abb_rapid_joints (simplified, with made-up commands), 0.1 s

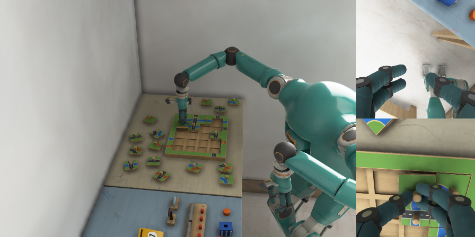R joints 52 100 -30 95 98 -81 128, 464 -499 48, -1 1 -100, -39 -92 0, 3, tips 0 -12 145, 12 9 147, -12 8 147. L joints 96 86 -50 129 -78 97 -21, 403 242 140, 0 1 -100, 0 -100 -1, 27, tips 0 23 145, 12 -21 146, -12 -21 146. Torso joints 354. Base. Camera 1078 1054 1199, -29 -77 -56, -93 37 -2
T_ROB_R: MoveAbsJ [52.1,99.7,-30.4,94.9,97.9,-80.5,128.0], v10, fine, tool0;
T_ROB_R: g_MoveTo 3.0;
T_ROB_R: Set_thumb [0.0,-11.9,145.1];
T_ROB_R: Set_index [11.5,8.7,146.6];
T_ROB_R: Set_middle [-11.5,7.7,146.8];
T_ROB_L: MoveAbsJ [96.1,85.6,-49.8,129.5,-78.2,96.7,-20.9], v10, fine, tool0;
T_ROB_L: g_MoveTo 27.1;
T_ROB_L: Set_thumb [0.0,23.0,145.3];
T_ROB_L: Set_index [11.5,-21.2,146.1];
T_ROB_L: Set_middle [-11.5,-21.2,146.1];
Set_torso [353.7];
Set_base [0.0,0.0,0.0];

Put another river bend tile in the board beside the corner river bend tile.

T_ROB_R: MoveAbsJ [52.1,100.0,-30.6,96.0,96.4,-80.3,130.4], v50, fine, tool0;
T_ROB_R: g_MoveTo 0.0;
T_ROB_R: Set_thumb [0.0,-10.2,144.4];
T_ROB_R: Set_index [11.5,7.1,146.0];
T_ROB_R: Set_middle [-11.5,6.5,146.2];
T_ROB_L: g_MoveTo 27.3;
T_ROB_L: Set_thumb [0.0,23.3,145.5];
T_ROB_L: Set_index [11.5,-21.7,146.0];
T_ROB_L: Set_middle [-11.5,-21.7,146.0];
